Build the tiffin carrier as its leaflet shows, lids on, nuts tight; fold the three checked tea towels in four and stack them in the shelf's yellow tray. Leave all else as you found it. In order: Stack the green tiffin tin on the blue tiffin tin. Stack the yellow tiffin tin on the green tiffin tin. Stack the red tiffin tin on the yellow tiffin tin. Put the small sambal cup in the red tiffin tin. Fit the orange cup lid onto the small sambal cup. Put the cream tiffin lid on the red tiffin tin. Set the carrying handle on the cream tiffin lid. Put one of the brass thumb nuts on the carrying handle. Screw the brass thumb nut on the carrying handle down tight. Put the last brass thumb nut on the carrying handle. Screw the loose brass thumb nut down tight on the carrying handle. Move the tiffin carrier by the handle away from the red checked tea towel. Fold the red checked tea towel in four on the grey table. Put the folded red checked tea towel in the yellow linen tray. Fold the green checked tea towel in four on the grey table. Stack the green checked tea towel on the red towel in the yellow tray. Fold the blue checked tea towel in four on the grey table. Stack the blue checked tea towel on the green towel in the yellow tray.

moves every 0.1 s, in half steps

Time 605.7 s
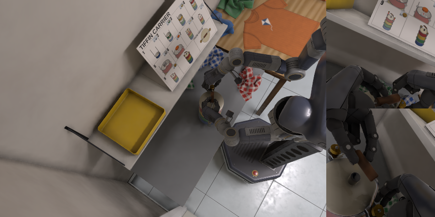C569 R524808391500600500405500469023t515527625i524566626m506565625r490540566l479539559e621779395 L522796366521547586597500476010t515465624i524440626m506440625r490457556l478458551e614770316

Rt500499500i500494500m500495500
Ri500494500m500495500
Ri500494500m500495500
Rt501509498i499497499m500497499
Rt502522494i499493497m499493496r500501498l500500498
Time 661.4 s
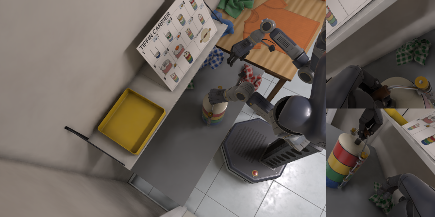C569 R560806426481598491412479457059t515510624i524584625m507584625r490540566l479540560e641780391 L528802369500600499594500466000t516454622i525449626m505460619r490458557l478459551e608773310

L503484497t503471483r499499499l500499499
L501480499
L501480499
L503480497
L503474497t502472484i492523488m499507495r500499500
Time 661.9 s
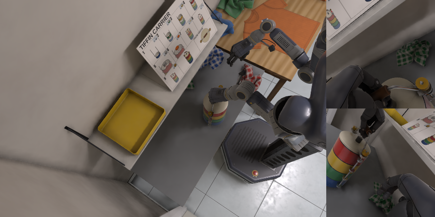C569 R560806426481598491412479457059t515510624i524584625m507584625r490540566l479540560e641780391 L528799370500600499594500466000t516454622i525449626m505460619r490458556l478458551e607774310

L503474497
L503478497
L503482497
L501484499
L503486497
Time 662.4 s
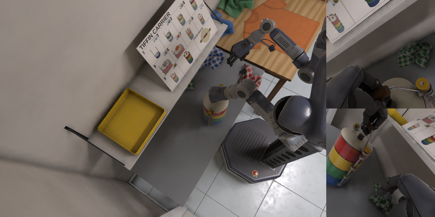C569 R560806426481598491412479457059t515510624i524584625m507584625r490540566l479540560e641780391 L528796370500600499594500466000t516454622i525449625m505460619r490457556l478458551e604775310

hold
L503492497
hold
hold
Lt502473485m499508494
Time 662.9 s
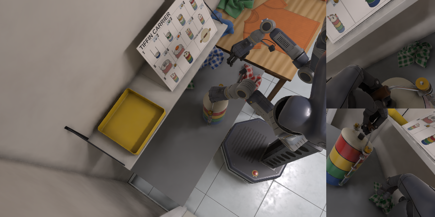C569 R560806426481598491412479457059t515510624i524584625m507584625r490540566l479540560e641780391 L528796370500600499594500466000t516454622i525449625m505460619r490457556l478458551e604775310

hold
hold
L504494496
L504496496
hold
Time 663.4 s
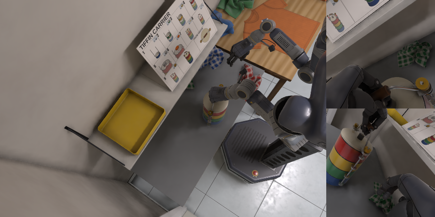C569 R560806426481598491412479457059t515510624i524584625m507584625r490540566l479540560e641780391 L528796369500600500594500466000t516454622i525449625m505460619r490457556l478458551e605775310

hold
hold
hold
Lt501474486i492523488
hold
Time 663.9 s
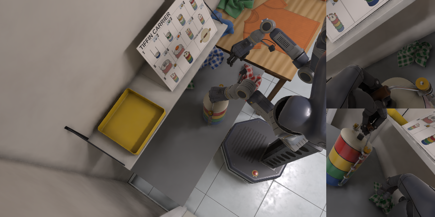C569 R560806426481598491412479457059t515510624i524584625m507584625r490540566l479540560e641780391 L528796369500600499594500466000t516454622i525449625m505460619r490457556l478458551e605775310

hold
hold
hold
Lm499509493
hold
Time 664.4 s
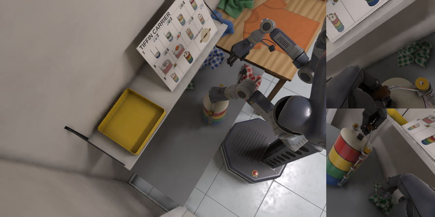C569 R560806426481598491412479457059t515510624i524584625m507584625r490540566l479540560e641780391 L528796369500600499594500466000t516454622i524449625m505460618r490457556l478458551e605775310

hold
hold
hold
hold
hold
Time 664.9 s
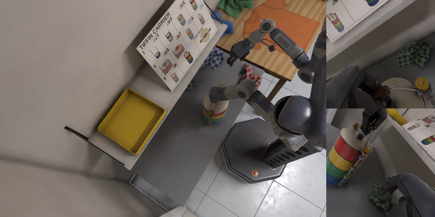C569 R560806426481598491412479457059t515510624i524584625m507584625r490540566l479540560e641780391 L528796369500600500594500466000t516454622i524449625m505460618r490457556l478458551e605775310

Lt501475487i492524487
hold
hold
hold
hold
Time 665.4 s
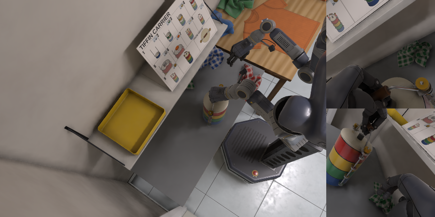C569 R560806426481598491412479457059t515510624i524584625m507584625r490540566l479540560e641780391 L528796369500600500594500466000t516454622i525449625m505460618r490457556l478458551e605775310

hold
L498492489500498500500
L493490480500496500500
L486490472501496501500
L482492465501496501500t500476487m499510492
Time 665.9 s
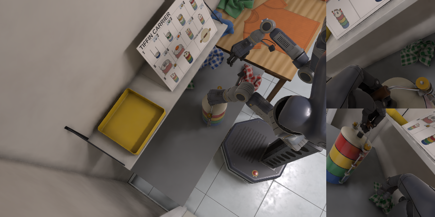C569 R560806426481598491412479457059t515510624i524584625m507584625r490540566l479540560e641780391 L525796365500600500595500469000t516454622i525449625m505460618r490457556l478458551e606774310

L478492458500496500500
L473490452500494500500
L469490447500492500500
L466492444500492500500
L465492443499492501500
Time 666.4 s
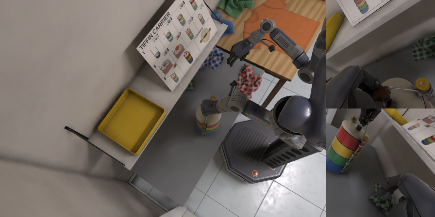C569 R560806426481598491412479457059t515510624i524584625m507584625r490540566l479540560e641780391 L516796352500600500597500475000t516454622i524450625m505461618r490457556l478458551e606774312

L466490442500492503500
L468490443501492501500
L468490443500494500500
L466490442500494500500
L465490443500492500500
